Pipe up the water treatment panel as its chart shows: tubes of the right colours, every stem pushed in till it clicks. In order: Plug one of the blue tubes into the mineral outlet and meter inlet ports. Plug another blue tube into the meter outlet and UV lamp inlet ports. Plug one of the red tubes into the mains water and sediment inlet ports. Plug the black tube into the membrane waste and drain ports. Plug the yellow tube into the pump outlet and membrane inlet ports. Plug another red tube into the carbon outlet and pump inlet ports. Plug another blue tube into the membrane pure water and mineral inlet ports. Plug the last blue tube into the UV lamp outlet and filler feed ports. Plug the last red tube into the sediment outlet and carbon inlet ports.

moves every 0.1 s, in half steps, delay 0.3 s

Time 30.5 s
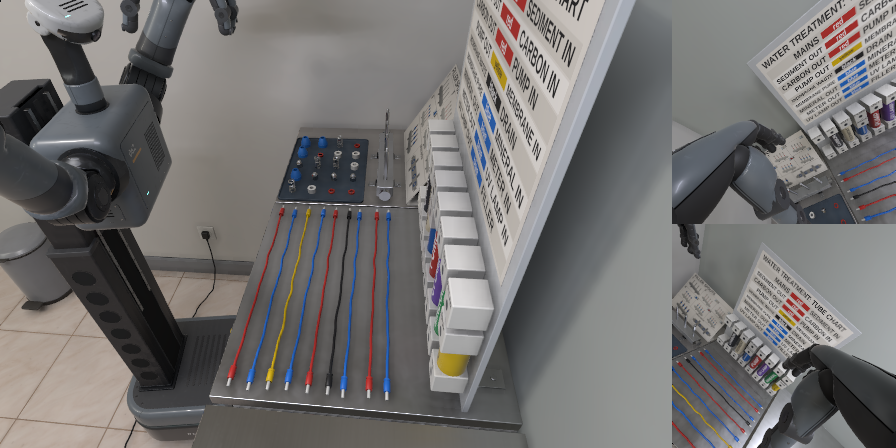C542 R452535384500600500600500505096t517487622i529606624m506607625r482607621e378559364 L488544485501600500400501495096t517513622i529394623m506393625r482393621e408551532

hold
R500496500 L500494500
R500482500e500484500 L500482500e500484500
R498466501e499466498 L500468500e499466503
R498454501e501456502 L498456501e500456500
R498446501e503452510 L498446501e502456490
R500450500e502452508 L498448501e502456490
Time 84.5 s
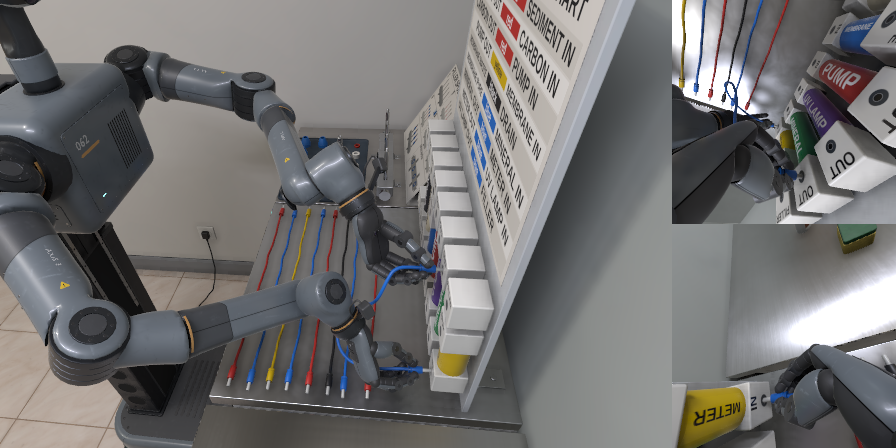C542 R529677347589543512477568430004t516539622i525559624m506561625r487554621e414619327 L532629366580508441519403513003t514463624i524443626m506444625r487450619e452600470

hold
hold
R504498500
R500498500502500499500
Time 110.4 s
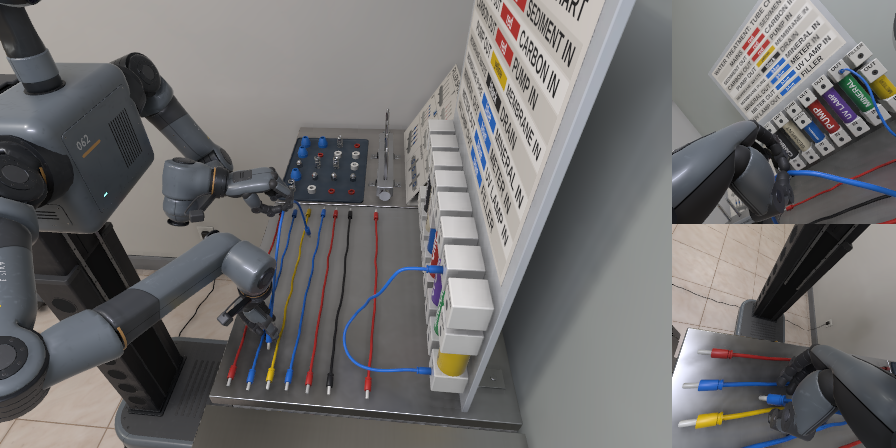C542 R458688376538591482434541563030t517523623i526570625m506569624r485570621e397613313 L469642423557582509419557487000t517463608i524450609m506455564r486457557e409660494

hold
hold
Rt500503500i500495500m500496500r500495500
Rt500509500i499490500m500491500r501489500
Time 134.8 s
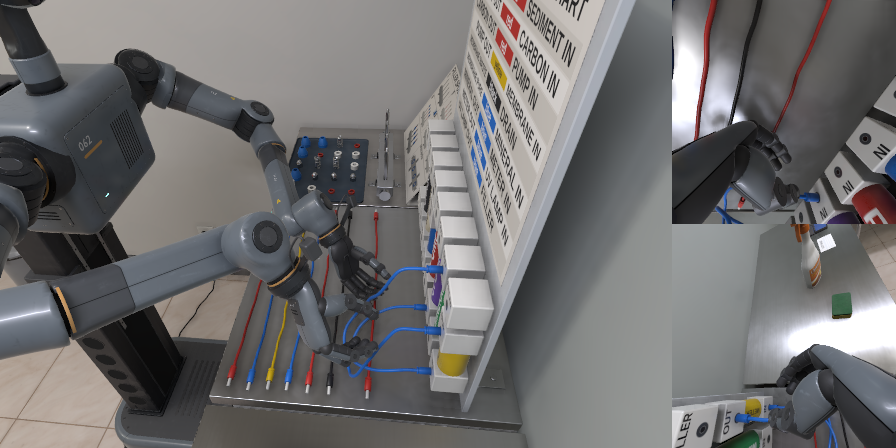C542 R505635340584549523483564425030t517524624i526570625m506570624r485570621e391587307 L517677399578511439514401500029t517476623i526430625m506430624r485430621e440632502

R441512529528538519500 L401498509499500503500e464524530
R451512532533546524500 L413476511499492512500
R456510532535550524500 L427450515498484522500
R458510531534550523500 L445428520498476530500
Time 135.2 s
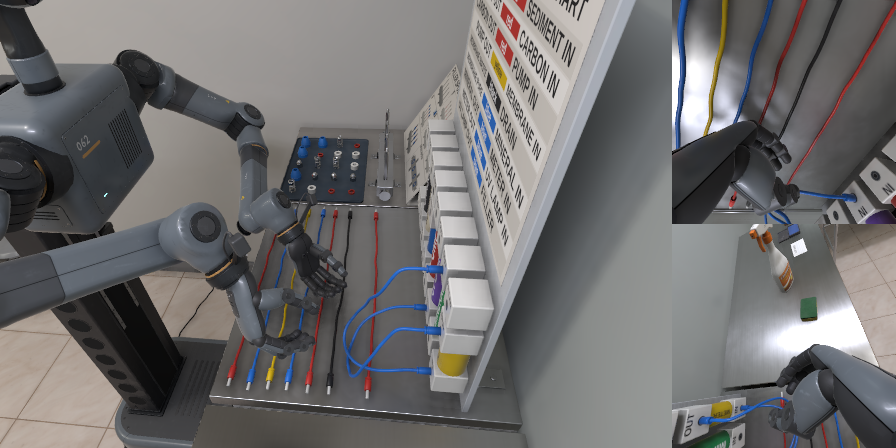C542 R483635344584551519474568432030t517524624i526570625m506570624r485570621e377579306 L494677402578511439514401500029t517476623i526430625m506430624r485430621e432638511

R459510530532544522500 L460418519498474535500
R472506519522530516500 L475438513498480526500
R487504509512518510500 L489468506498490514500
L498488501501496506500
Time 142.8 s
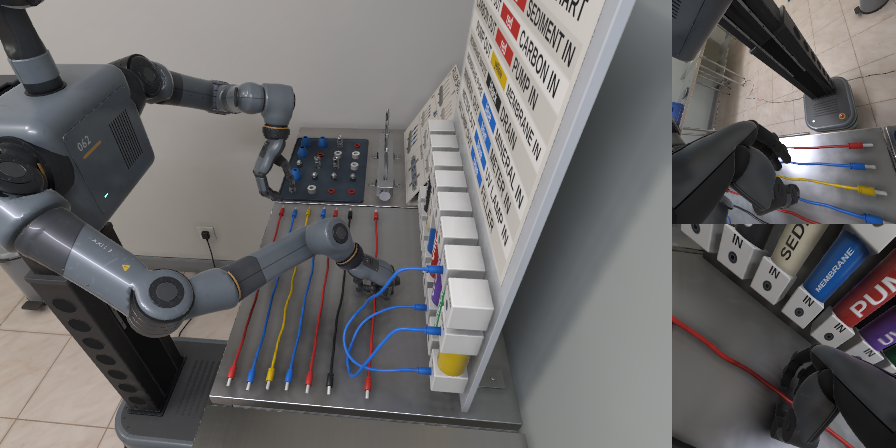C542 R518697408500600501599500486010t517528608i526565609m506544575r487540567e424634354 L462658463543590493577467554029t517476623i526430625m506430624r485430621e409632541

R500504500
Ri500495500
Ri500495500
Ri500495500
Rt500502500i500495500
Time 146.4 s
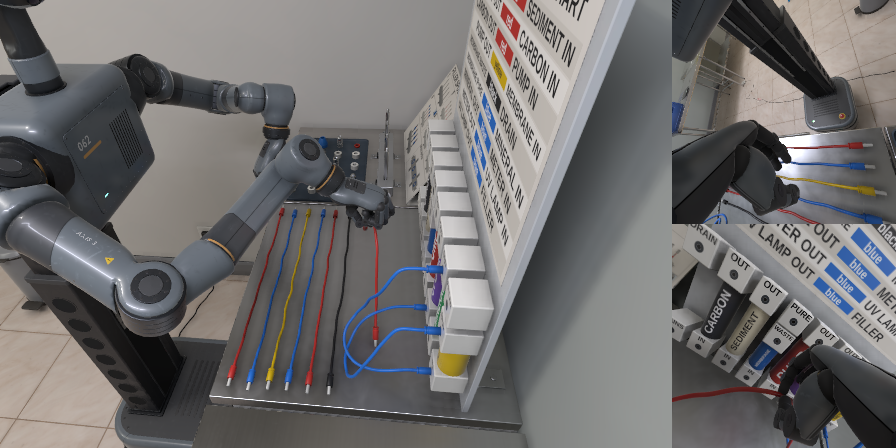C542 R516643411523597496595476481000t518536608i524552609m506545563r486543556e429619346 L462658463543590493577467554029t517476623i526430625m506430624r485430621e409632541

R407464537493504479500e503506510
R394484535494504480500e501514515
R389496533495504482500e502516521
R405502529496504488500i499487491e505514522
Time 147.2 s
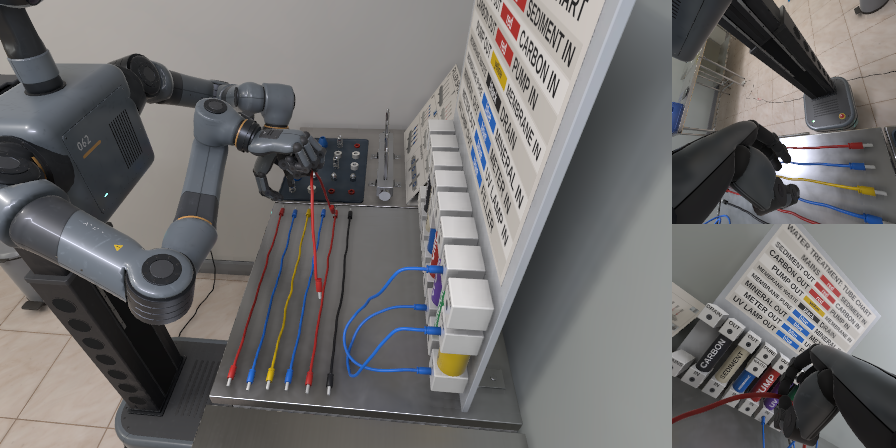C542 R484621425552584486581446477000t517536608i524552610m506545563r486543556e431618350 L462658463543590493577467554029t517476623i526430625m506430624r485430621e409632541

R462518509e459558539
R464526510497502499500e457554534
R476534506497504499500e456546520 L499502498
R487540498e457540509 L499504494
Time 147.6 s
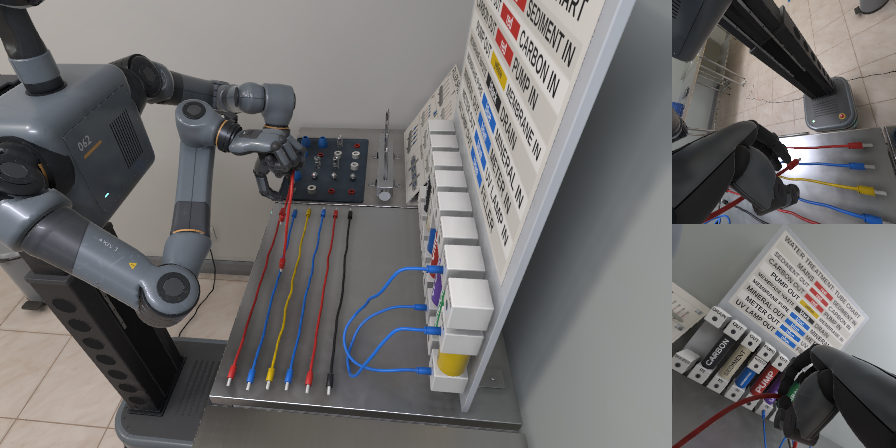C542 R475623428554582485579443476000t517536608i524552610m506545563r486543556e423639362 L462658463543590493577467554029t517476623i526430625m506430624r485430621e409632541

R494540489500502500500e453536497 L500512487
R497538481500504500500e452534491 L500518478501500502500
R497532468500504500500t502513493e449532484 L497520472
R496528457500504500500e446530479 L497522472
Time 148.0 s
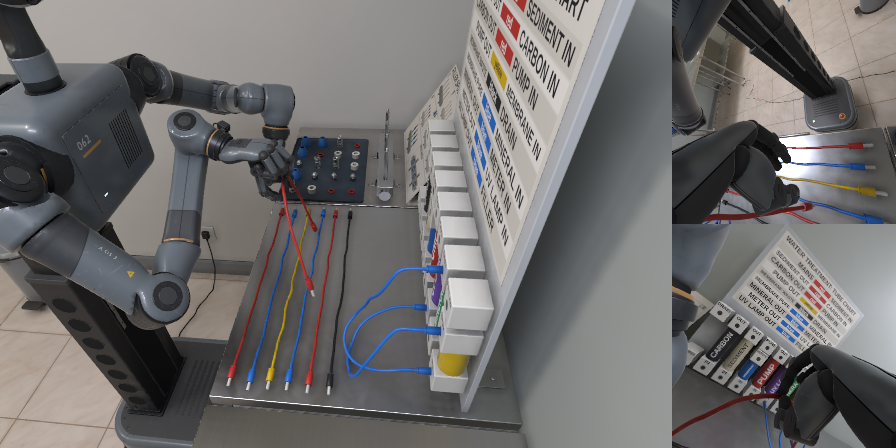C542 R469630429555582483578443476000t517536608i524551610m506545563r486543556e413649366 L462659463543590493577467554029t517476623i526430625m506430624r485430621e409632541

R493524452500506500500e442526476 L497522472
R494522454e442524479 L497520472
R496518457500504500500e444522484 L496520475
R497514463500504500500e454518490 L498518479
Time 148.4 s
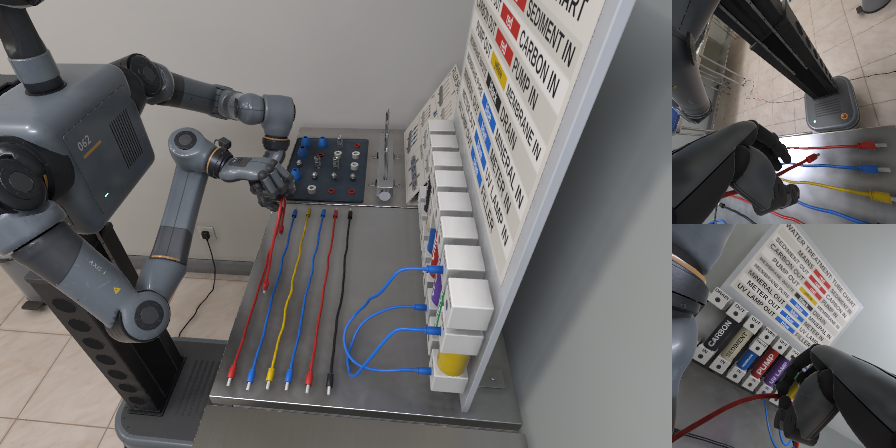C542 R468636424554582482578443474000t517536608i524551610m506545563r486543556e402657363 L461663458542591494578468554029t517476623i526430625m506430624r485430621e411634538

R498510479e473508491 L500510487
R498504492 L499504494
hold
hold
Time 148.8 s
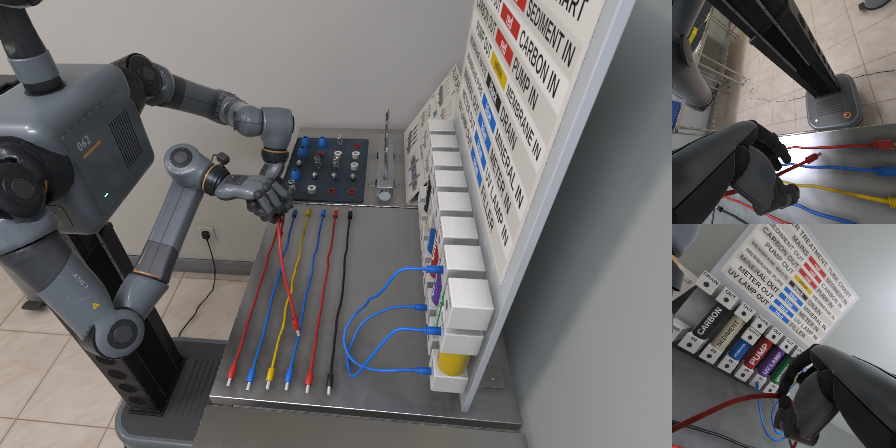C542 R467641414553582480577443471000t517536608i524551610m506545563r486543556e390661359 L461667452542591494578468554029t517476623i526430625m506430624r485430621e413637535

hold
R500500500
hold
hold
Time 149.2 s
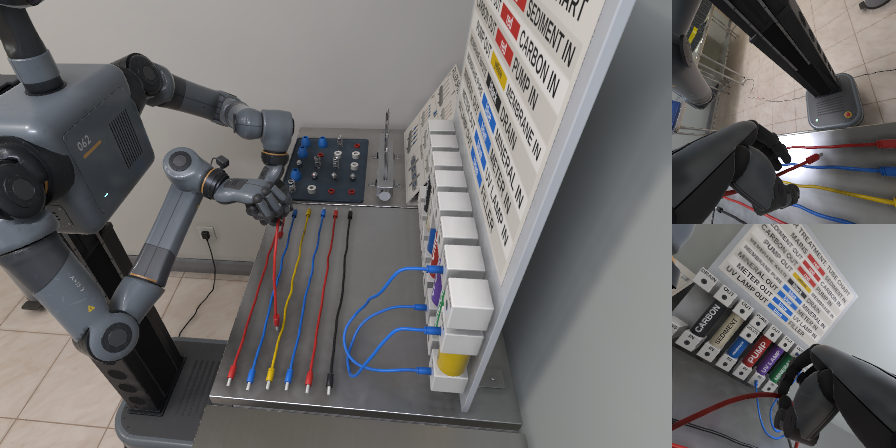C542 R467642412553582480577443471000t517536608i524551610m506545563r486543556e389661359 L461668451542591494578468554029t517476623i526430625m506430624r485430621e413637534

hold
hold
hold
R495500498 L490498498501498502500
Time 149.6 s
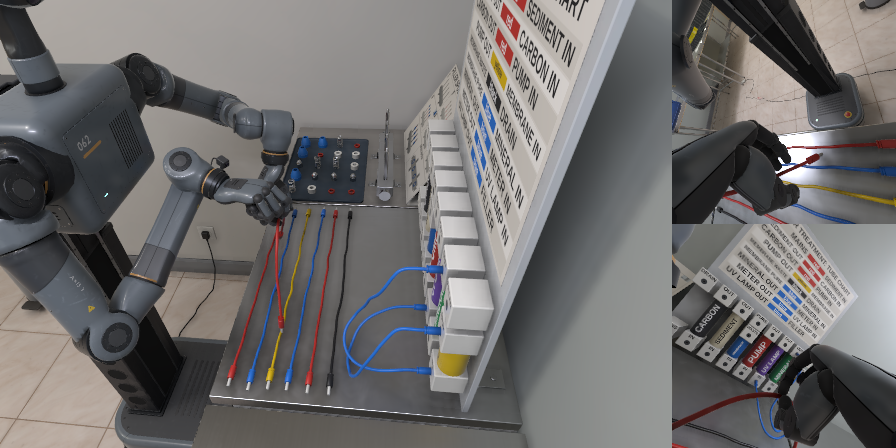C542 R467642412553582480577443471000t517536608i524551610m506545563r486543556e389661359 L461668451542591494578468554029t517476623i526430625m506430624r485430621e413637534

R487500498 L478498493500498504500
R471500492 L457496486501496506500
R460500487e463510494 L441494481503494510500
R468498490e462512504 L451494483502496508500
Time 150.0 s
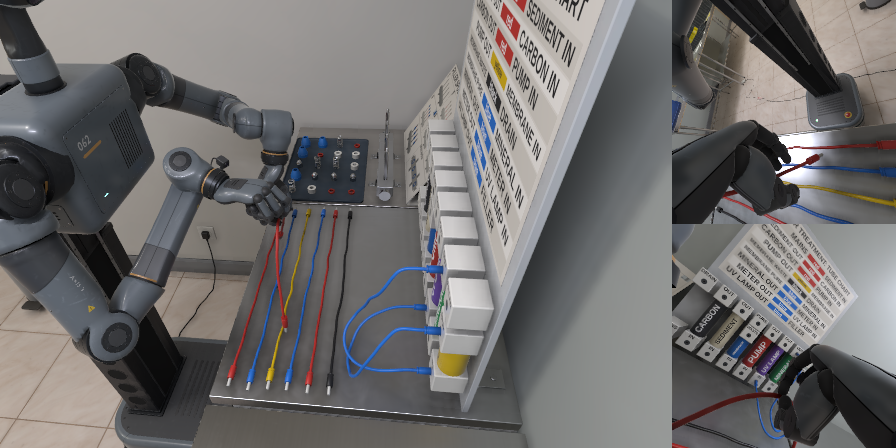C542 R467642412553582480577443471000t517536608i524551610m506545563r486543556e389661358 L460668451542591494578468554029t517476623i526430625m506430624r485430621e413637534

R481498494e472508508 L470496491502498504500
Re485504506 L489500497
L500502500499500503500
hold
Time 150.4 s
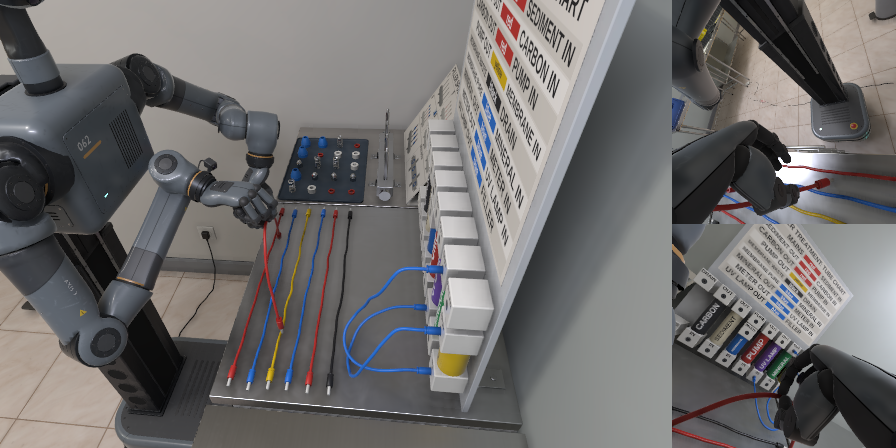C542 R460642410553582480577443471000t517536608i524551610m506545563r486543556e382663358 L450667448537593496578472556029t517476623i526430625m506430624r485430621e411639534

hold
R497500499
hold
hold
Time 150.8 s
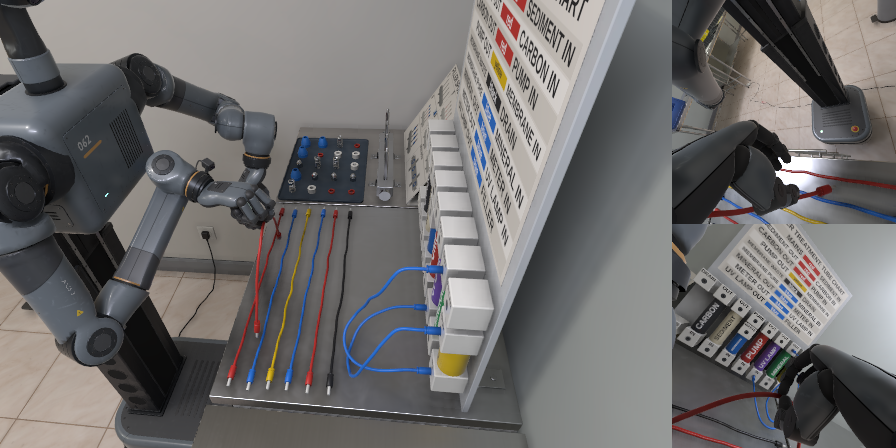C542 R459642410553582480577443471000t517536608i524551610m506545563r486543556e380664358 L448667447535593496578473557029t517476623i526430625m506430624r485430621e411639534

hold
hold
hold
hold
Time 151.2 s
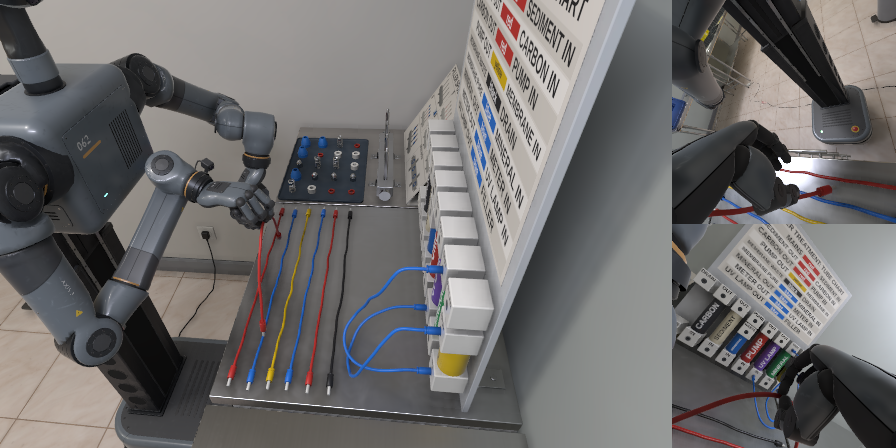C542 R459642409553582480577443471000t517536608i524551610m506545563r486543556e380664358 L448667447535593496578473557029t517476623i526430625m506430624r485430621e411639534

L502506504
L507518510496498500500
L515540519488498502500
L524558528483498502500
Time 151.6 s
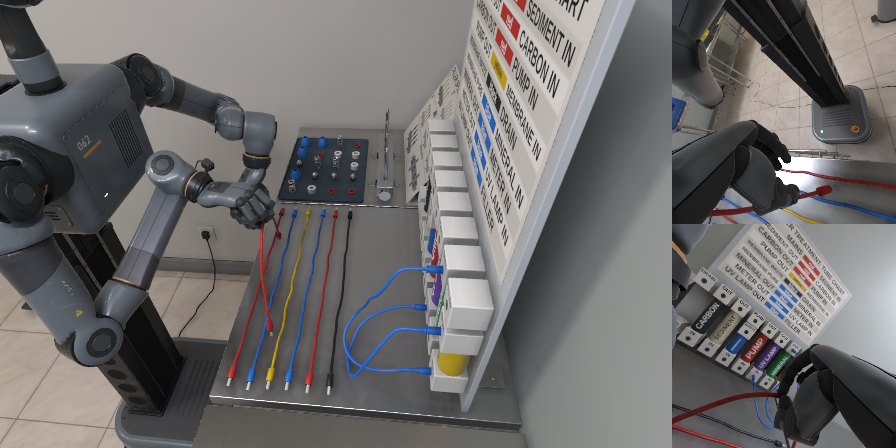C542 R459642409553582480577443471000t517536608i524551610m506545563r486543556e380664358 L448667447535593496578473557029t517476623i526430625m506430624r485430621e411639534

L525562526484498504500
L522554516488498502500
L516544505
L512534496
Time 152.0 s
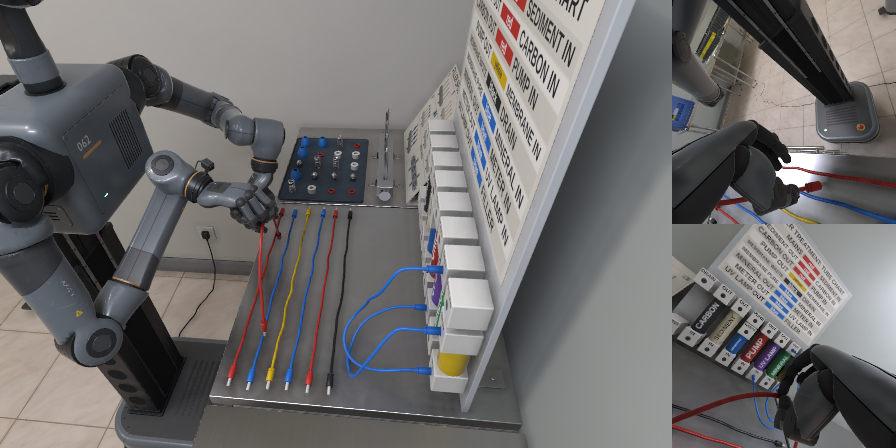C542 R459642409553582480577443471000t517536608i524551610m506545563r486543556e380664358 L452675451534593490577478560029t517476623i526430625m506430624r485430621e405640537

L506522495
L504512498
hold
L500500500
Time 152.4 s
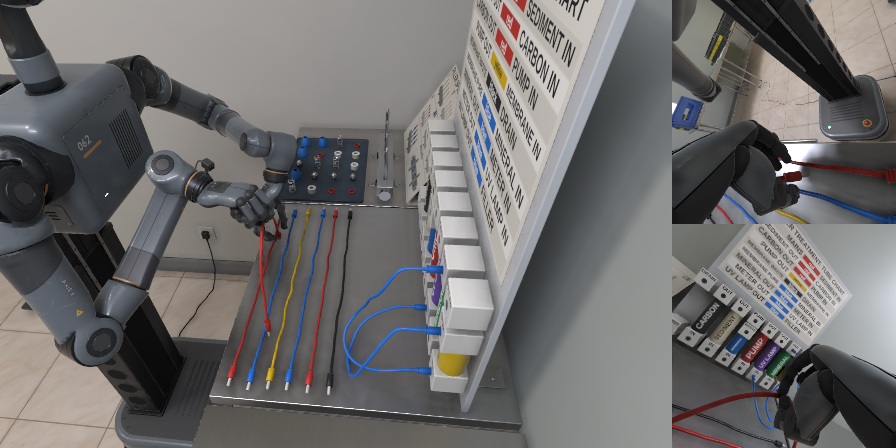C542 R459642410553582480577443471000t517536608i524551610m506545563r486543556e380664358 L455686453533593485577482561029t517476623i526430625m506430624r485430621e402642537

hold
hold
hold
Lt500496500i500505500m500504500r500504500
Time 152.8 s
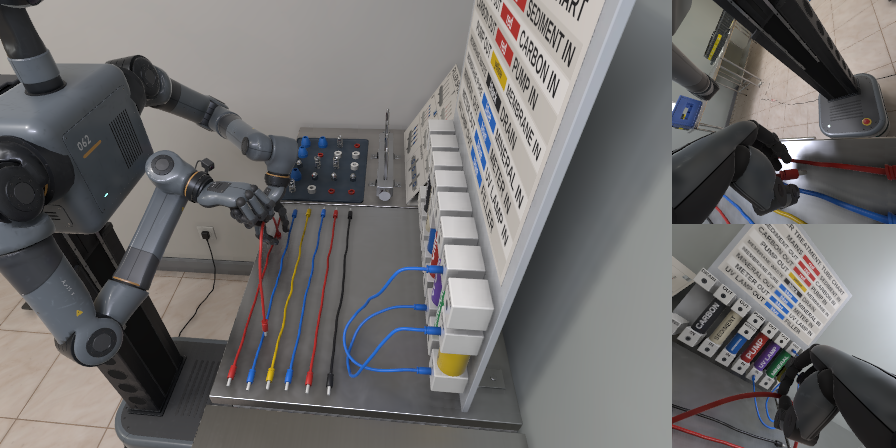C542 R459642410553582480577443471000t517536608i524551610m506545563r486543556e380664358 L456687452533593485577482561029t517476623i526430625m506430624r485430621e402642536

Lt500490500i499510500m500509500r501509500
Lt500489500i499511500m500511500r501511500
Lt500494499i500503499m500501500r501506500
Lt500501500i500502500m500501500r500501500
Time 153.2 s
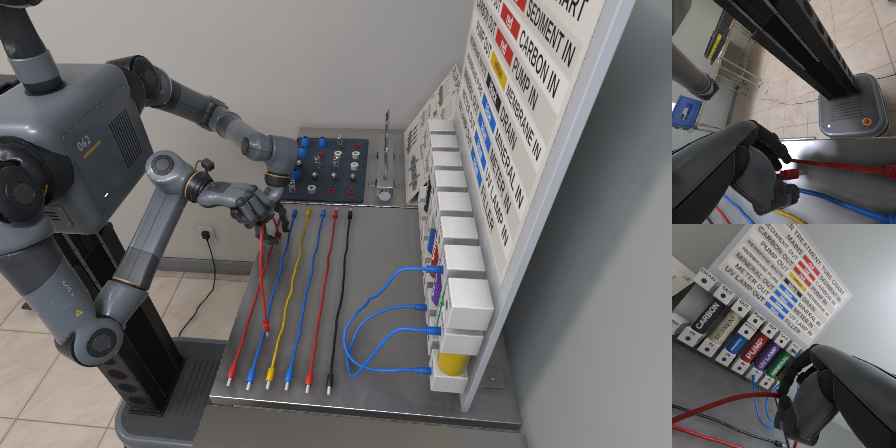C542 R459642409553582480577443471000t517536608i524551610m506545563r486543556e380664358 L456687452534593485577482561027t517475623i525432625m506431624r485431621e402642536

Lt500499500i500502500m500501500r500503500
Lt501487496i499509497m500506498r500502500
Lt503475490i499515494m500508497r500502500
Lt504471487i499516493m500509496r500504500
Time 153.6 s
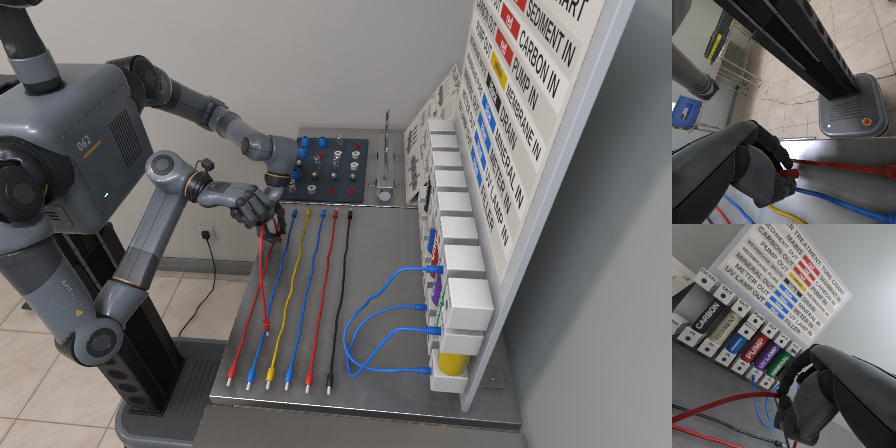C542 R459642409553582480577443471000t517536608i524551610m506545563r486543556e380664358 L456687452534593485577482561011t517467623i525440624m506438624r486440621e402642536

Lt504474488m500510496
Lm500511495
Lt503481492i499511496m500510496
Lt502487495i499507497m500509496r500501500
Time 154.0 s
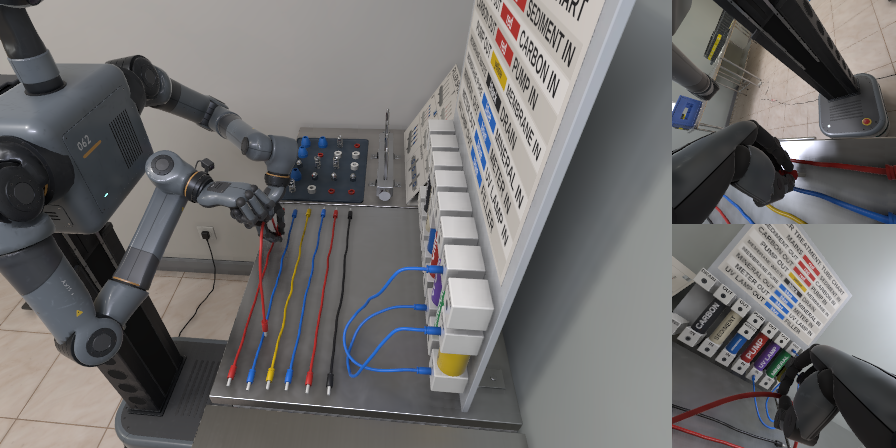C542 R459642410553582480577443471000t517536608i524551610m506545563r486543556e380664358 L456687452534593485577482561003t517462622i524445623m506440624r487443621e402642536

Lt502489496i499506498m500508497
Lt502490496
Lt501490497i500505499m500507497
hold
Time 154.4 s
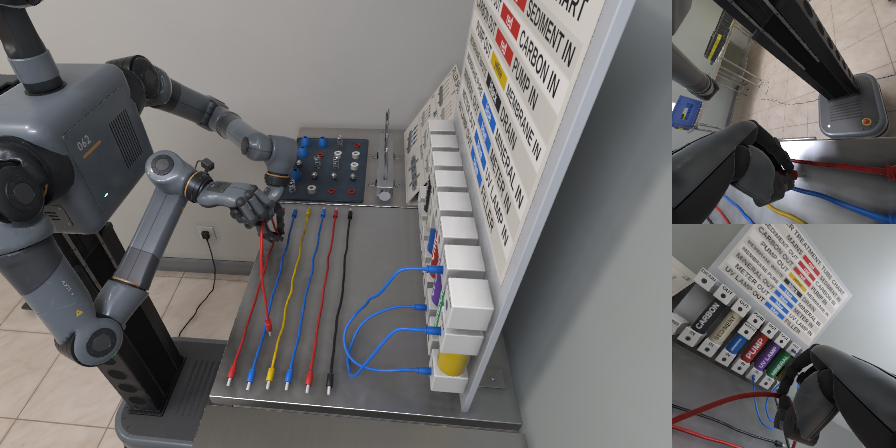C542 R459642410553582480577443471000t517536608i524551610m506545563r486543556e380664358 L456687452534593485577482561003t517462622i524445623m506439625r487446621e402642536

hold
Lt501491497i500503499m500505498
Lt500497499i500501499m500502499
Lt500501500i500499500m500499500r500499500
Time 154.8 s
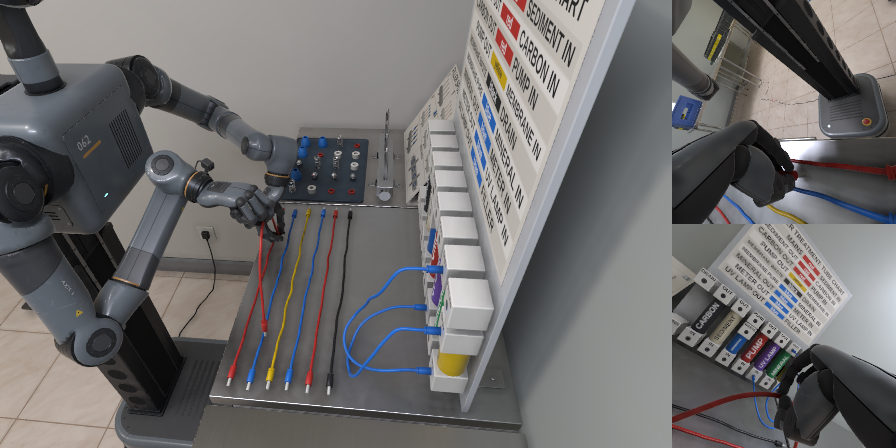C542 R459642409553582480577443471000t517536608i524551610m506545563r486543556e380664358 L456687452534593485577482561004t517463623i524445624m506440625r487447621e402642536

Lt500501500i500499500m500499500r500498500
Lt500502500i500498500m500498500r500497500
Lt500502500i500497500m500498500r500497500
Lt500505500i501492501m500495500r499494500
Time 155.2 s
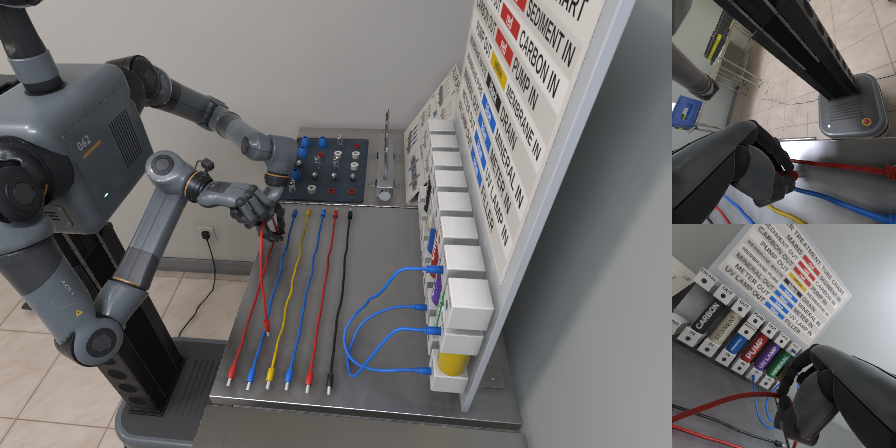C542 R459642409553582480577443471000t517536608i524551610m506545563r486543556e380664358 L456687452534593485577482561005t517464623i524445624m506440625r487447621e402642536

Lt500505501m500497500r499491500
hold
Li500498500
Lt500501500r500498500
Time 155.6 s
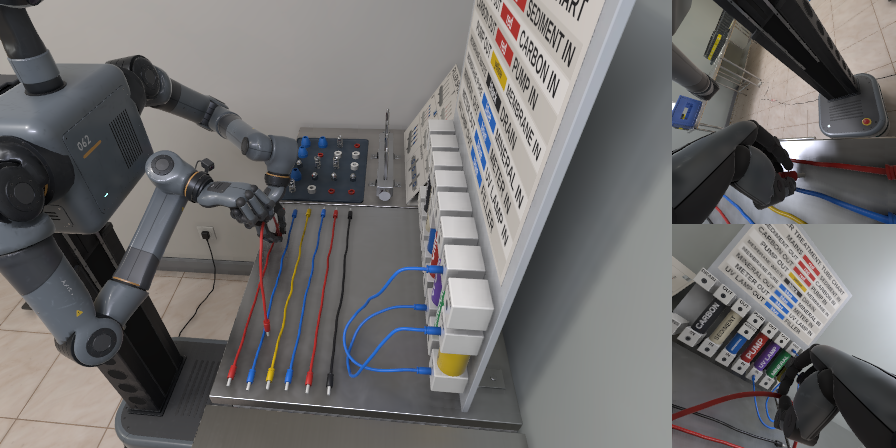C542 R459642409553582480577443471000t517536608i524551610m506545563r486543556e380664358 L456687452533593485577482561013t516467623i525440624m506436625r486442621e402642536

Li500499500
hold
L501502497
hold
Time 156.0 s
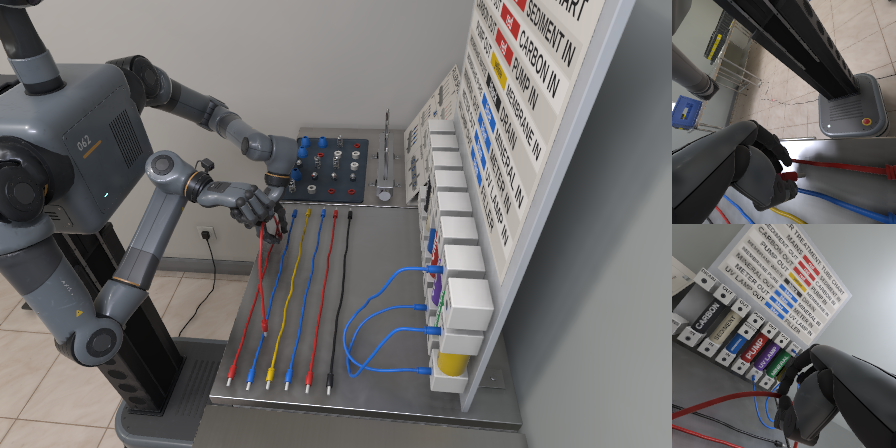C542 R459642409553582480577443471000t517536608i524551610m506545563r486543556e380664358 L456687452533593485577482561020t516471624i525436625m506434625r486435621e402642536

L501502497
L501502497
hold
hold
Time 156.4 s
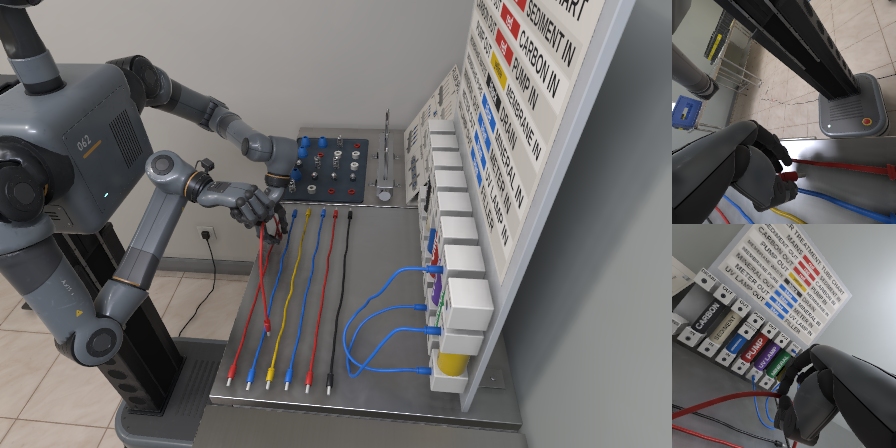C542 R459642410553582480577443471000t517536608i524551610m506545563r486543556e380664358 L456688452533593485577482561020t516472624i525435625m506434625r486434621e402642536

hold
Lt501499500i500501500m500502500r500501500
Lt501495500i500505500m500506500r500505500
hold
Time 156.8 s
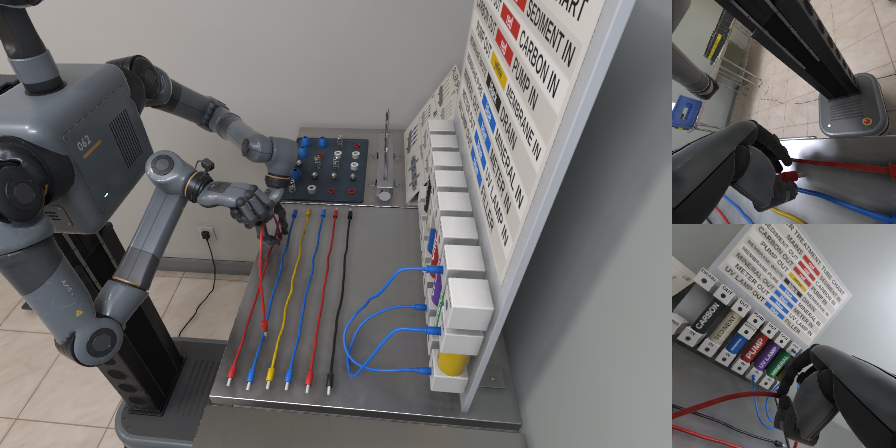C542 R459642409553582480577443471000t517536608i524551610m506545563r486543556e380664358 L456688452533593485577482561020t516472624i525435625m506434625r486434621e402642536

Lt500495500i500505500m500506500r500505500
Lm500501500r500505500
Lt501490497i500506498m500504498
Lt502479492i499512496m500507497r501506500
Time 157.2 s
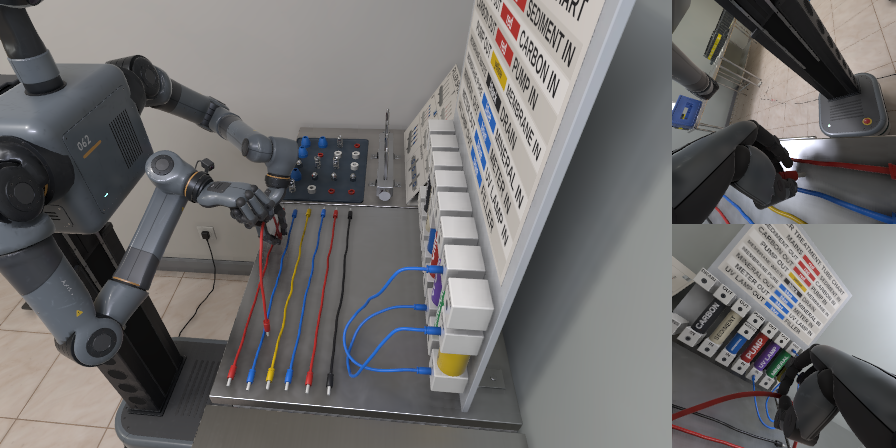C542 R459642409553582480577443471000t517536608i524551610m506545563r486543556e380664358 L456688452534593485577482561013t517468624i525439625m506439625r486438621e402642536

Lt503476489i499514494m500508496
Lt503479491i499513495
Lt503481493m500508497
Lr500501500
